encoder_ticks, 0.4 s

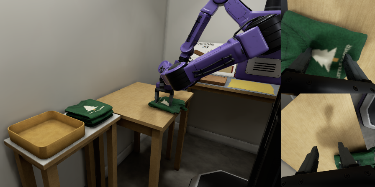R joints 138 1 3 117 23 -11 -87, 475 -207 843, 21 10 -97, -93 32 -17, 50. L joints 55 14 101 80 24 104 121, 477 -2 743, 0 0 -100, 100 -1 0, 80. Torso joints 735. Base. Camera 127 920 1149, 46 -82 -34, -87 -50 4
3623,2054,2084,3384,2304,1927,1060,50,2679,2204,3197,2958,2323,3230,3427,80,735,0,0,2048

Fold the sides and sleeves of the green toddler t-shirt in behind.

3588,2220,2160,3559,2212,2317,1018,36,2677,2204,3197,2957,2321,3227,3430,80,734,0,0,2048
